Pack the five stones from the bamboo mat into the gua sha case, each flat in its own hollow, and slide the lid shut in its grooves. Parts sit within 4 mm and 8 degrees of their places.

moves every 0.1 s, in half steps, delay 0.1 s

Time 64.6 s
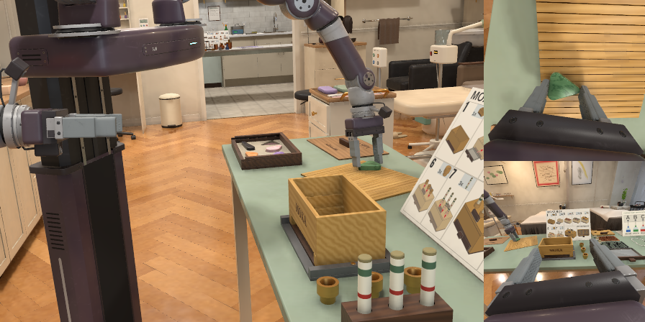C516 R452542445599507513514488402094e387470427 L583608591505598481405499470058e539495594

L500500500500500500490
L500500500500500500490
L499500502500500500490
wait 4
L498482499
L497464503
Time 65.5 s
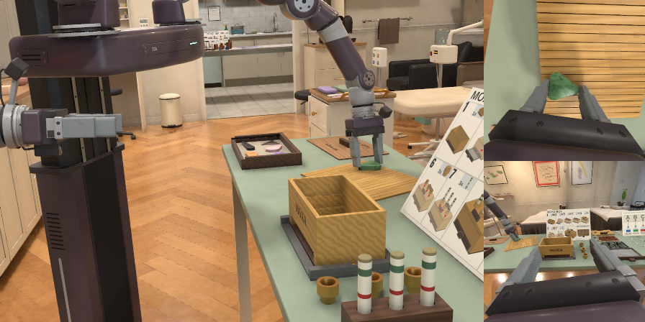C516 R452542445599507513514488402094e387470427 L583608591505598481405499470058e539495594

L489446517503500499500
L476438536505498498500
L462444560508496497500
L448456578511494494500
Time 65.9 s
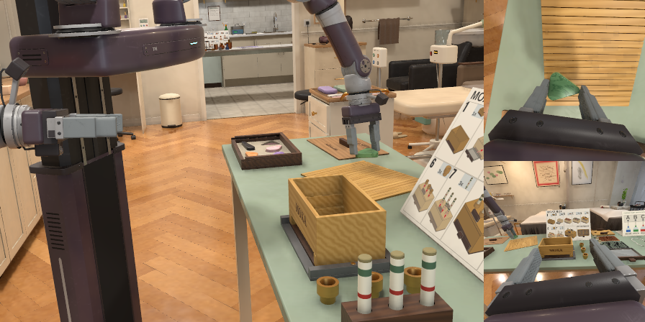C516 R452542445599507513514488402094e387470427 L581598594507598484405502469058e539482596

L441468588513494495500
L438478591514494497500
L433486591513494499500
L431492592511494500500
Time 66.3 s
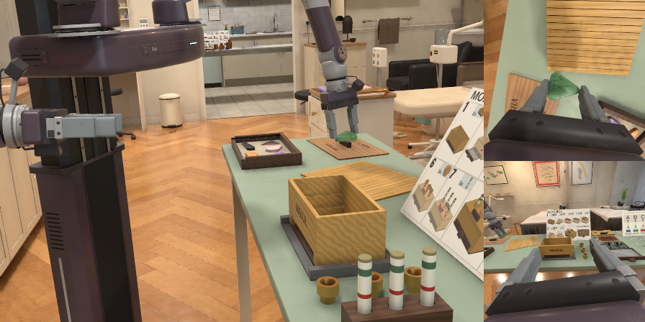C516 R452542445599507513514488402094e387470427 L569590613512599493406509466058e534470606

L430496590507494503500
L428500589505494504500
L427504586500494504500
L426508584498494506500
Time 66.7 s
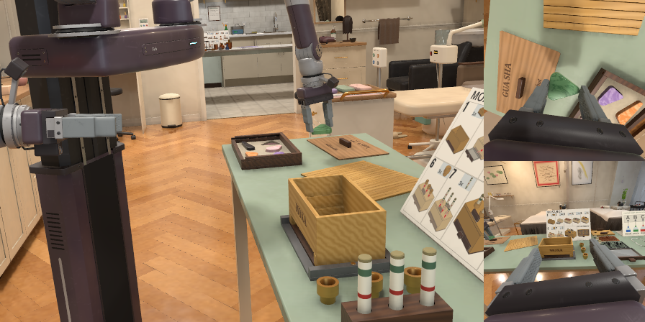C516 R452541445599507513514488402094e387470427 L554589632512599498408510462058e526467619

L426512582493494506500
L425516581491494507500
L424518578487496505500
L425520575486496503500
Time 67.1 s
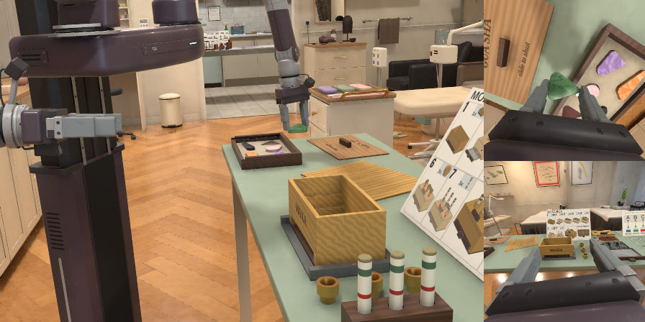C516 R452541445599507513514488402094e387470427 L538592650508599493409504458058e515470634

L433522567487496499500
L443520558492496499500
L455516544496498500500
L471512529
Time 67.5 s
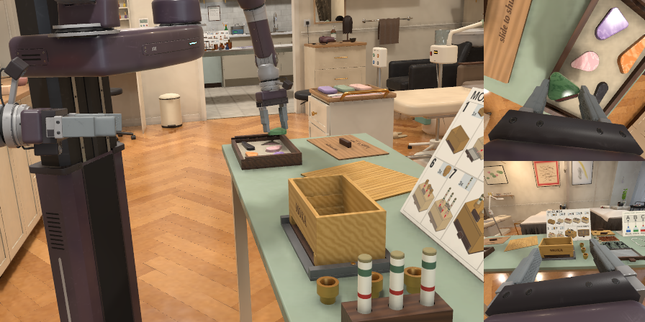C516 R451541445599507513514487402094e387470427 L523597665509598483411500455058e502478646

L486506513
hold
hold
hold
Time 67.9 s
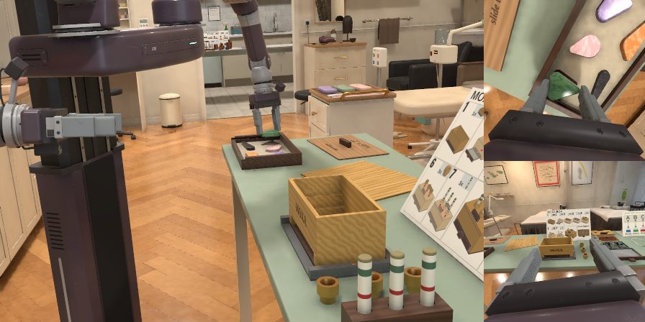C516 R451541445599507513514487402094e387470427 L519598669508598483411500455058e499481648

L500506500501500498500
L500516500
L498522499
L498522499501500498500
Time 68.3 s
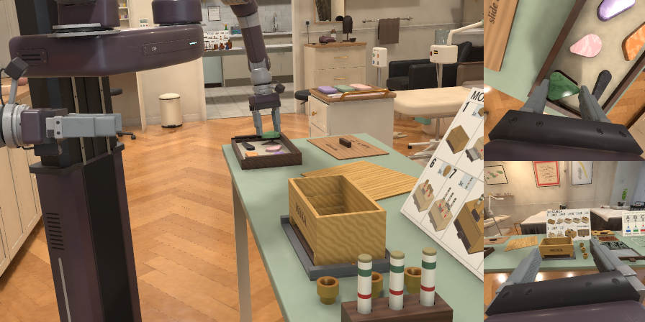C516 R451541445599507513514488402094e387470427 L519600669509598483411500455058e499483648

L501520498
L502514501
L501510498
L500508500
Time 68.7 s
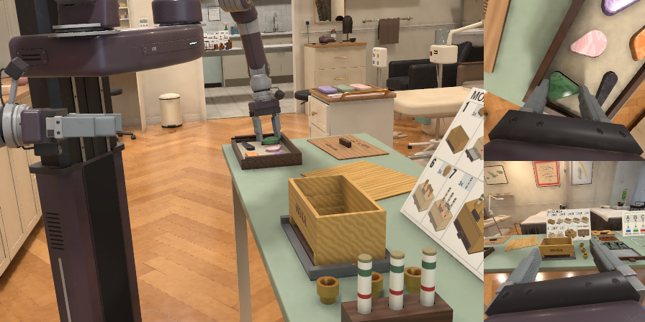C516 R452541445599507513514488402094e387470427 L519605669509598483411501455058e498488648

L500506500
L500504500500500500510
L501500498500500500505
hold
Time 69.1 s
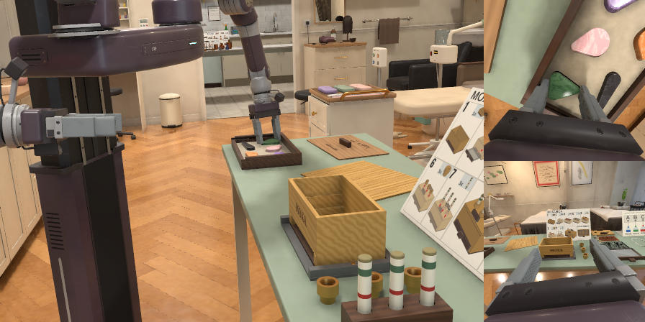C516 R451541445599507513514488402094e387470427 L519607669510598483411501455059e498490648

hold
hold
hold
L500476500
L503454499502498501500
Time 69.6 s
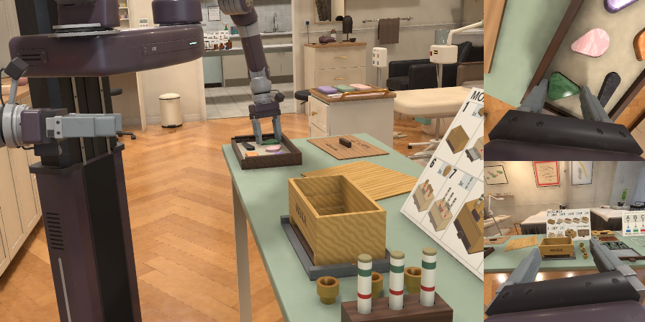C516 R452541445599507513514488402094e387470427 L519606668510598483411501455063e498489648

L523450497506488502500
L546454493509474504531
L573464492514456502500
L590474492520440500500
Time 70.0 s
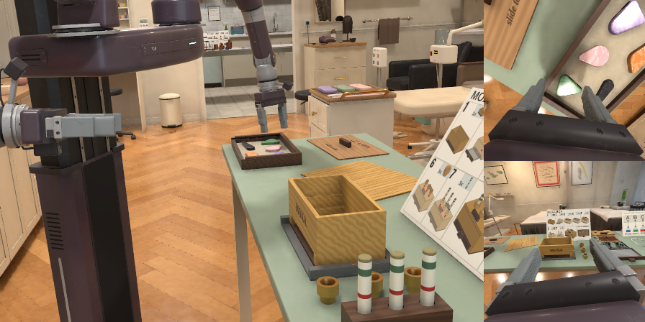C516 R451541445599507513514487402094e387470427 L526596668510599490418503442086e502479646

L597482491518434494500
L600488490514434487500
L599496487507436479500
L600502484498436473500
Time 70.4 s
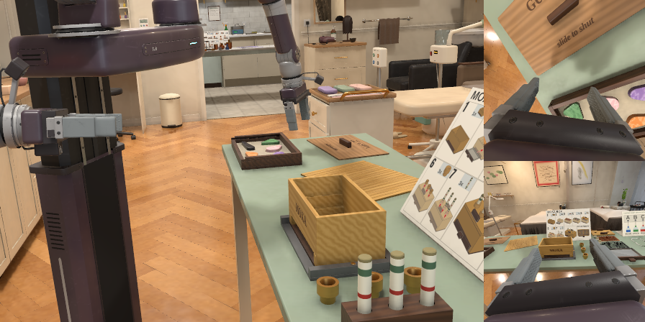C516 R452541445599507513514488402094e387470427 L547593666516598509457515411094e515474637

L601508482490436472500
L598514478484440471500
L592516478479448472500
L578516479480458476500
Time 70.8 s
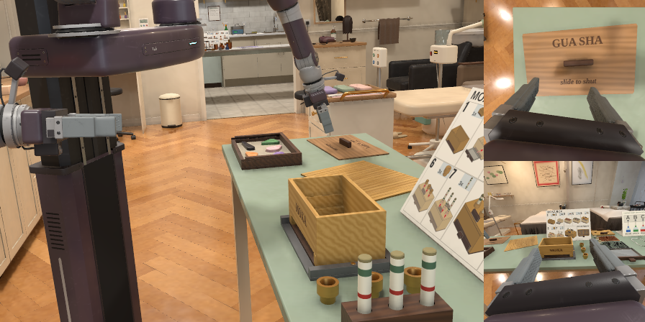C516 R452541445599507513514488402094e387470427 L569595662529595512505511401094e522481631

L556514485485474485500
L537512490492490492500
L519506495497498497500
hold
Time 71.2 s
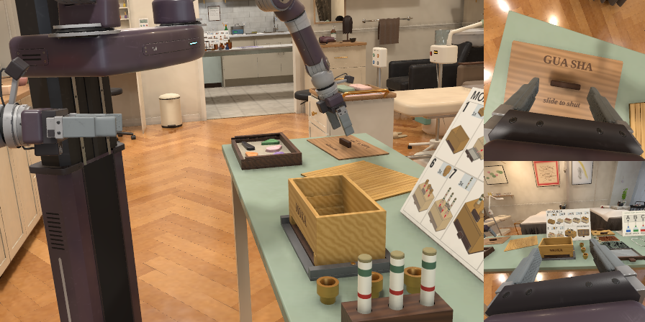C516 R452541445599508513514488402094e387470427 L580598658536593508523500403094e525489628

hold
hold
hold
hold
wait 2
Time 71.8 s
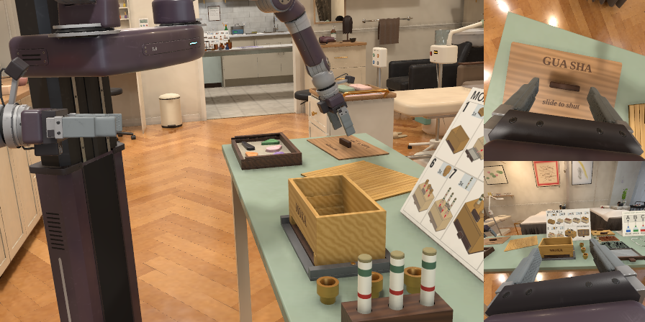C516 R452541445599507513514488402094e387470427 L580598658536593508522500403094e525490628

L498510499
L499522497500498500500
L499530497
L501534498
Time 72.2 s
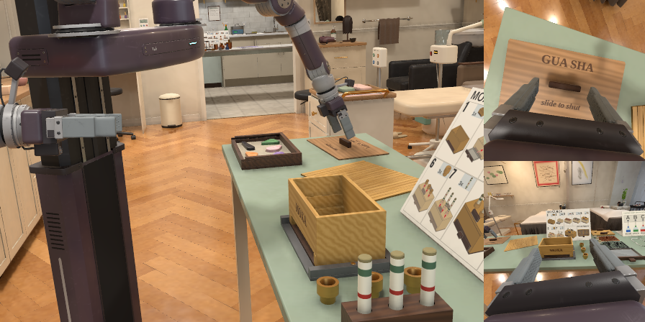C516 R452541445599507513514488402094e387470427 L580602658536593509523500403094e525492627

L499530497
L501520498
L500512500
L500506500
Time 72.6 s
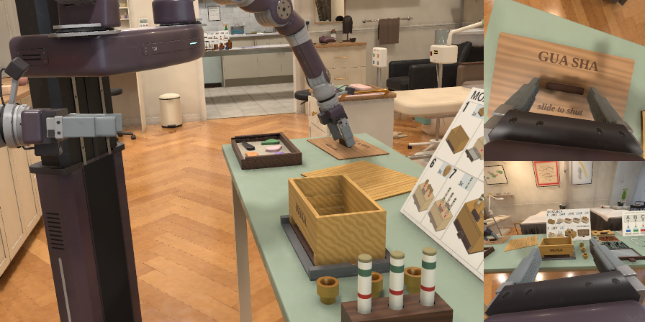C516 R452541445599507513514488402094e387470427 L580608658536593508523500403094e525499627

hold
hold
L500498500500500500460
L498500499500500500460
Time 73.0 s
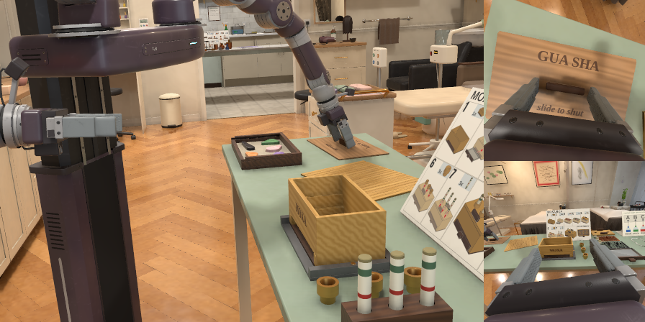C516 R452541445599507513514488402094e387470427 L580608658536593509523500403094e524500626

L498500499500500500460
L500500500500500500490
L500500500500500500490
L500500500500500500490
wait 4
L498482499
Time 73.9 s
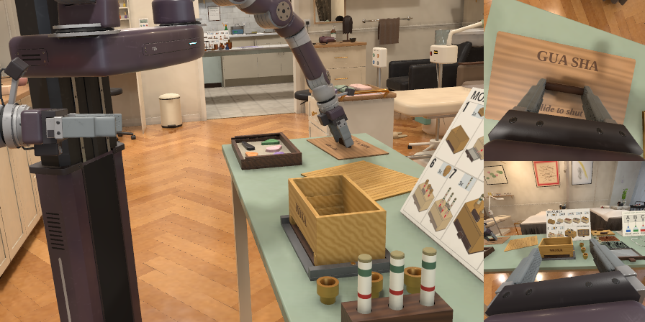C516 R452541445599507513514488402094e387470427 L580608658536593508523500403069e524501626

L498462499
L494444500500508500500
L483432499500516500500
L460432503500524500500
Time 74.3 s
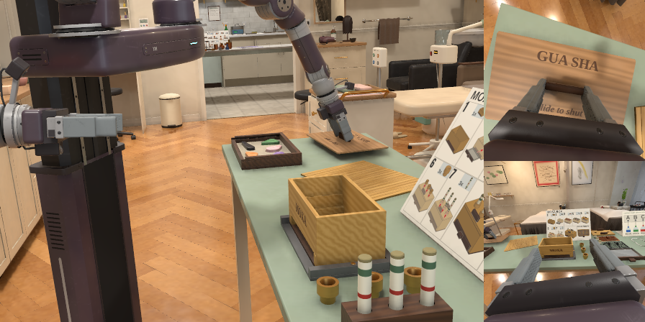C516 R452541445599507513514488402094e387470427 L579602658537593508521500402069e525492627

L434442503500532500500
L416456497499536502500
L408468492499538502500
L405476488500538500500
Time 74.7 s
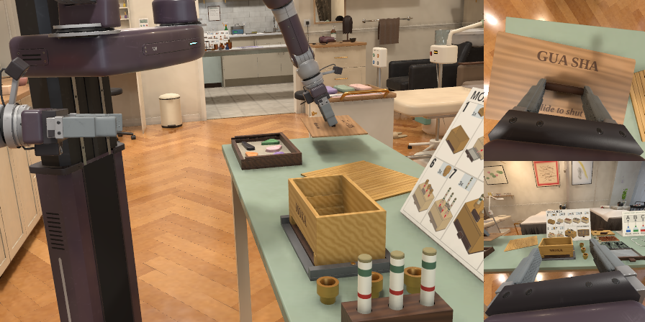C516 R452541445599507513514488402094e387470427 L567589658538593500498501400069e517478631

L407480485500536500500
L414484483499532502500
L423486483497526501500
L443490487497516501500
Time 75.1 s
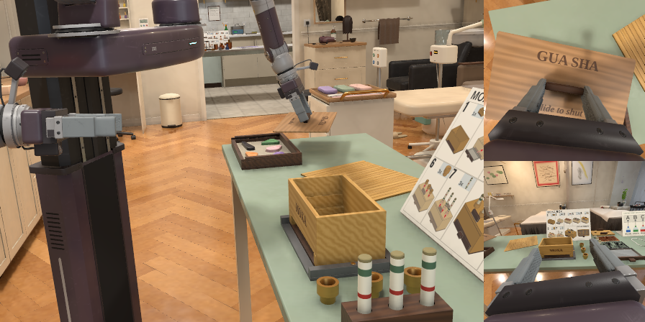C516 R452541445599507513514488402094e387470427 L547585655537592490472501404069e505471634

L463494491499508502500
L480498496
hold
L500498500
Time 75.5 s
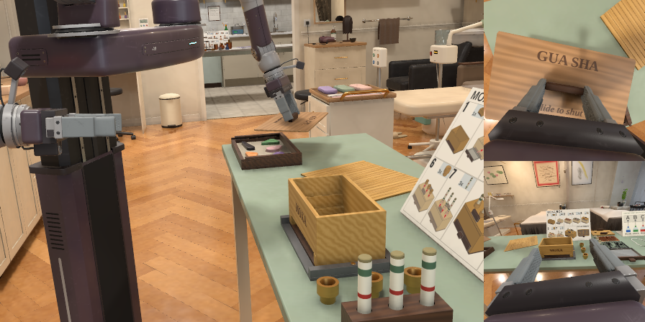C516 R451541445599507513514488402094e387470427 L538584653535593486464500407069e500468635

hold
B500499501
B500494508
B499485521
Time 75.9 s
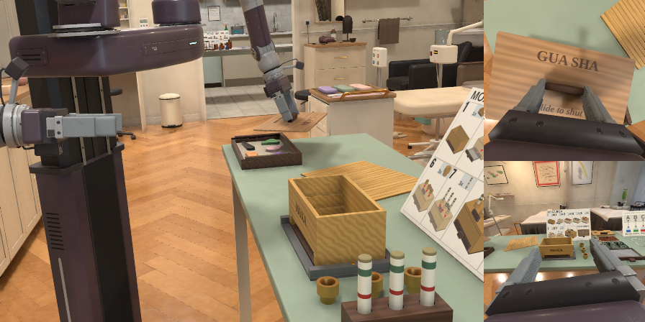C516 R452541445599507514515487402094e387470427 L537584653535593486464500407069e500468635

B498474535
B498464548
B499456558
B499451565
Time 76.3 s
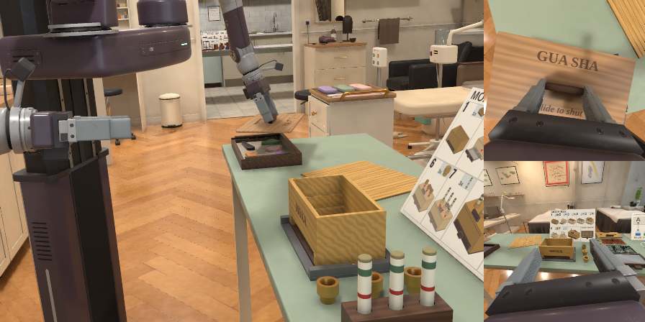C516 R458541436596507526527487404094e395470413 L517584653537593491476500403069e486467631

B499449569
B499449570
B499451567
B499455560
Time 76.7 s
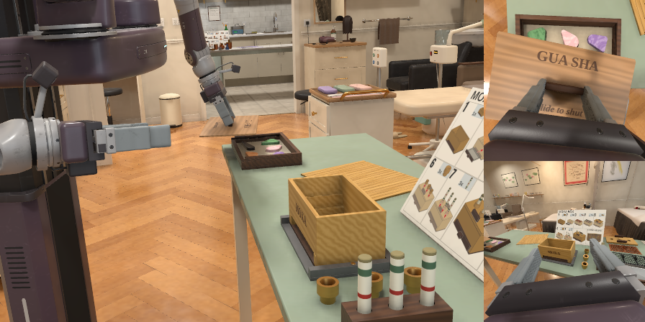C516 R472541423589507546546488412094e415470387 L484584647538593499497500400069e458468620

B499462550
B499472539
B499482525
B499492510
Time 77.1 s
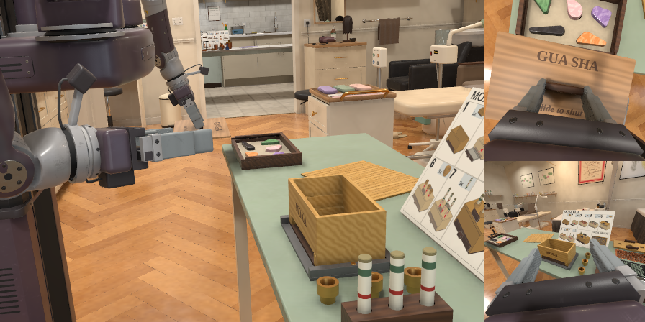C516 R484542415581507558558488420094e433470371 L463583638538593505511500401069e440468607

hold
hold
hold
hold
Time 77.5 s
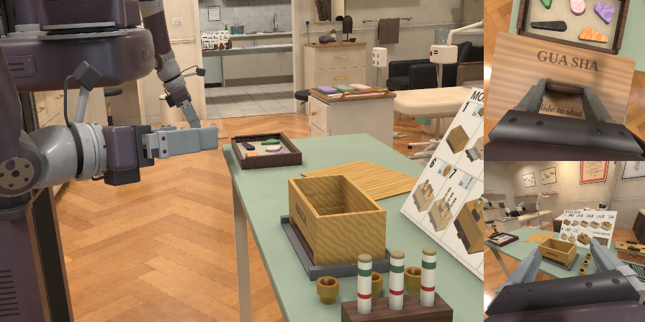C516 R484541416581507558559487420094e436470369 L462584639538593504512500401069e437468605

hold
L512522498
L523546503
L526554505
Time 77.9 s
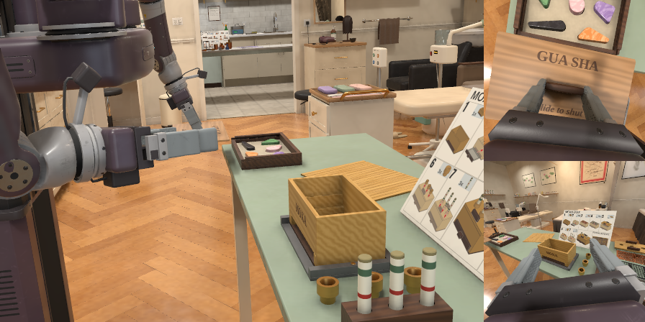C516 R484542415581507558559488420094e435470369 L464587638537593504512500401069e438470606

L527552503
L517540501
L507526499
L505516498
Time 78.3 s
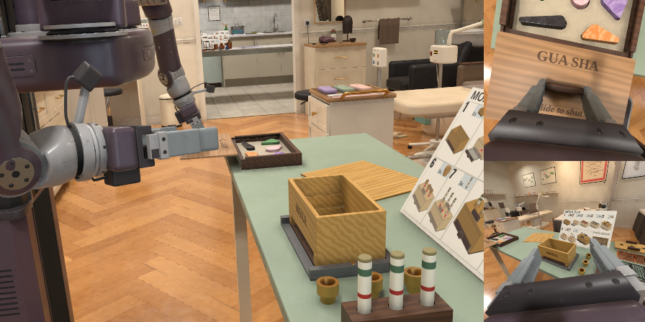C516 R484541415581508558559488420094e435470369 L468598639537593504512500401069e442481607

L505510498
L508504501
L510502502
L512500503
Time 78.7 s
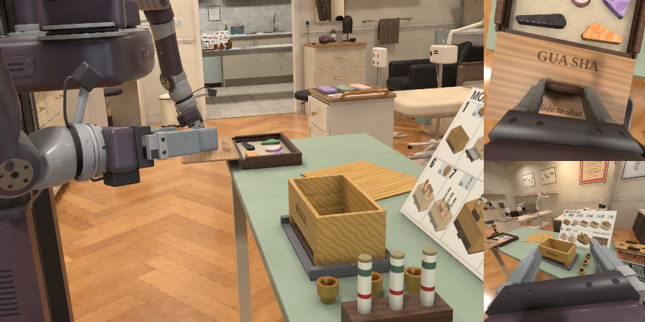C516 R484541415581507558559488420094e435470369 L470600639537593504512500401069e443484607

L513500501
L509502499
L505504498
L503504499
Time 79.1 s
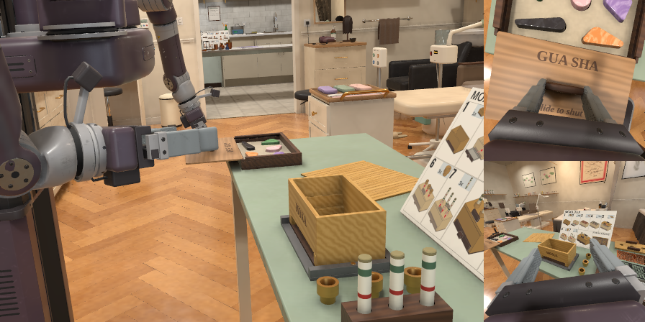C516 R484541415581507558559488420094e435470369 L472601640537593505512500401069e444485607

L503504499
L503502499500500500500
L505498498
L511498500
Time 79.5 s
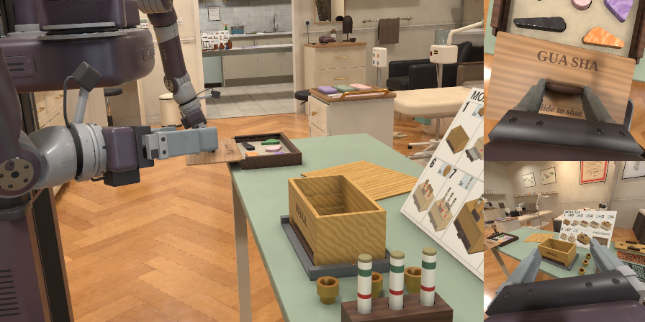C516 R484541415581507558559487420094e435470369 L472602640538593504513500401069e445486607

L517496501
L522496500
L522496500
L513496499
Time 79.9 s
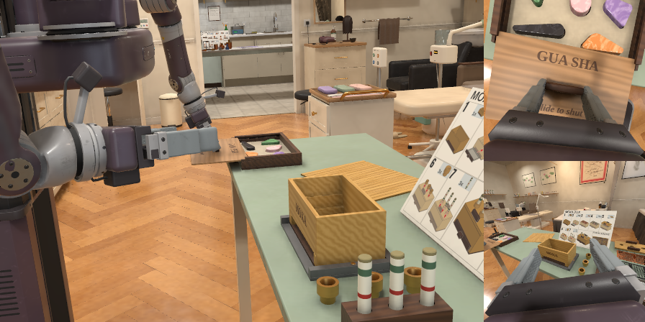C516 R484541415581507558559488420094e435470369 L476601640537593505513500401069e447486607

hold
hold
L515498500
L531498504
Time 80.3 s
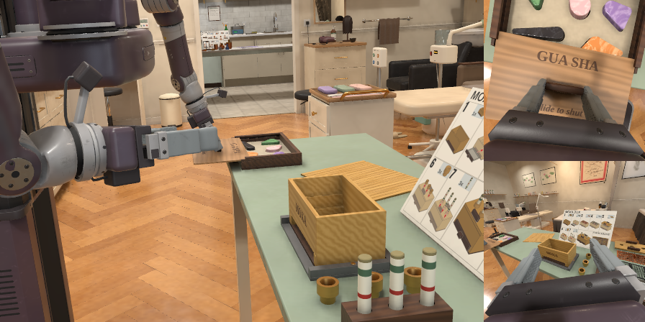C516 R484541415581507558559487420094e435470369 L478601640537593505513500401069e448486607

L546496504
L558496507
L567496506
L570496508
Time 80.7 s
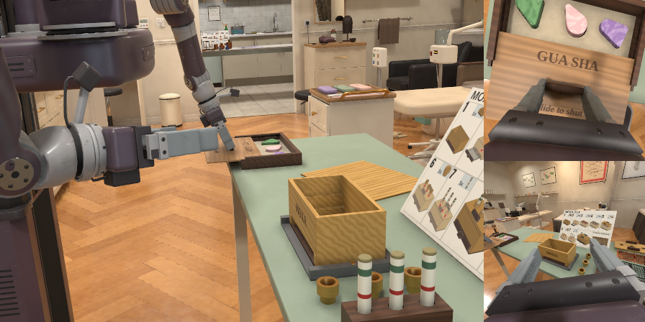C516 R484541415581507558559488420094e435470369 L489602642537593505513500401069e454487607

L569496507
L567496506
L560496506
L552496505
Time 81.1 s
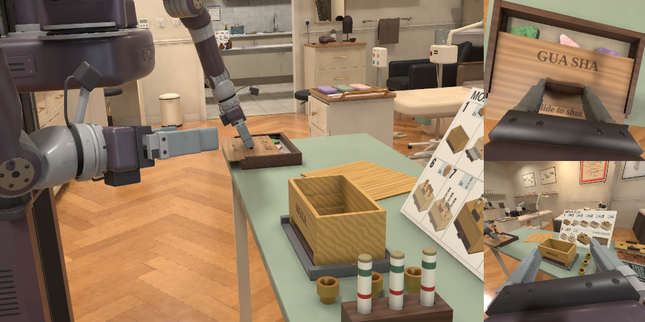C516 R484541415581508558559488420094e435470369 L503602644537593504513500401069e464490607

L540496502
L528496501
L518496499
L512496498
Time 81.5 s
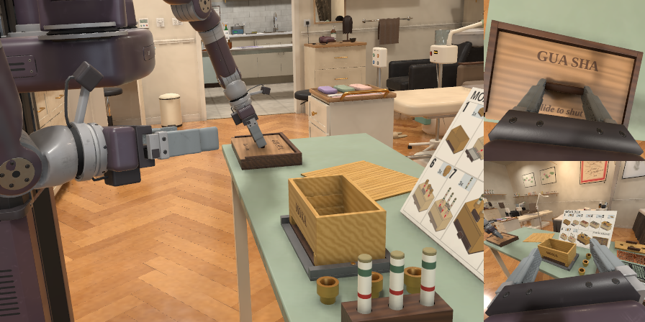C516 R484541415581508558559488420094e435470369 L511602645537593505513500401069e469492606

L507496499
hold
L504496500
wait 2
L504496500501500498517
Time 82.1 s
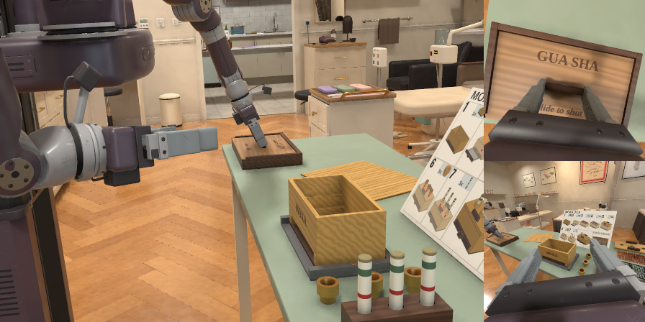C516 R484541415581507558559487420094e435470369 L512601645537593505513500401070e469493605

hold
hold
L500500500
L497496501
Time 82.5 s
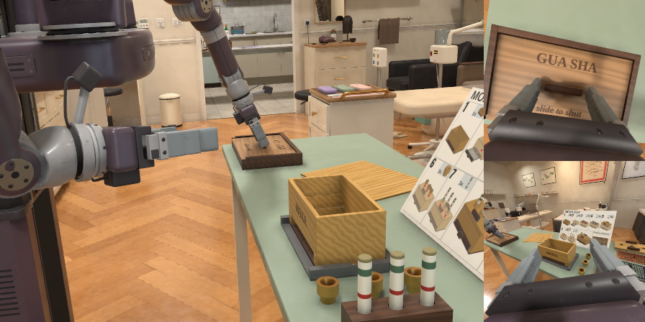C516 R484542415581507558559488420094e435470369 L513601644537593505512500401087e470493605

L496476498
L495452496
L487432484
L477424467
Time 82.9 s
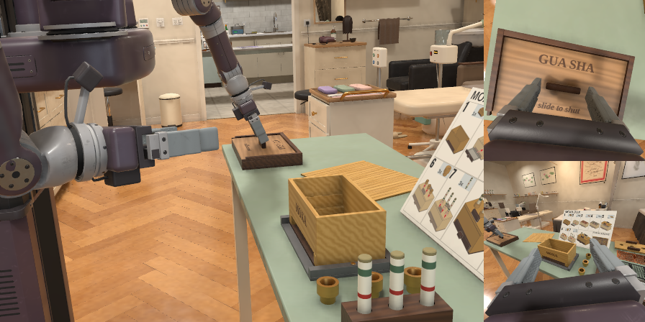C516 R484541415581507558559488420094e435470369 L512596644538592505513500401087e469487605

L466430453
L460444446
L464466452
L472482464
